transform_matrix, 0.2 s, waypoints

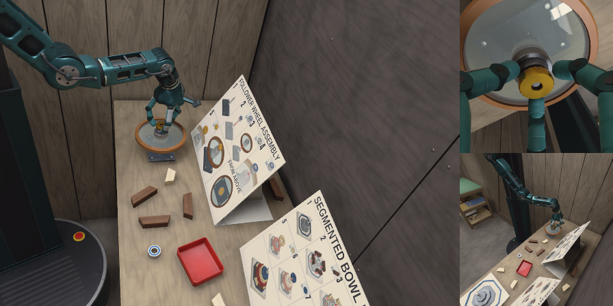R 74 478 111, 4 -20 -98, 19 -96 20, 39, tips 0 -28 153, 24 14 153, -24 14 153. Base. Camera 868 11 876, -52 53 -67, 58 80 18
matrix: 0.981 0.192 0.042 0.074 0.196 -0.960 -0.199 0.478 0.002 0.204 -0.979 0.111; gripper: 0.039; thumb: 0.000 -0.028 0.153; index: 0.024 0.014 0.153; middle: -0.024 0.014 0.153
base: 0.000 0.000 0.000

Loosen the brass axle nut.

gripper: 0.019; thumb: 0.000 -0.021 0.153; index: 0.018 0.010 0.153; middle: -0.021 0.012 0.153
